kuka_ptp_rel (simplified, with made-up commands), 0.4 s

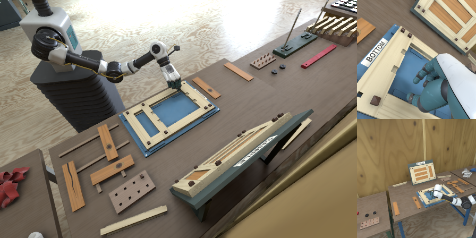R joints 54 -4 68 -39 -93 55, 649 -296 893, 5 -5 -100, 46 -89 7, 10, tips 15 29 124, 15 65 126, 7 43 74, -10 40 65, -22 39 59. Torso joints 257. Base. Camera 628 -1038 1560, 1 62 -79, 99 -10 -6

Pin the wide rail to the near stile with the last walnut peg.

PTP_REL {A1 -5.31, A2 14.04, A3 9.72, A4 14.03, A5 -2.60, A6 -5.59}
GRIP(11.5)
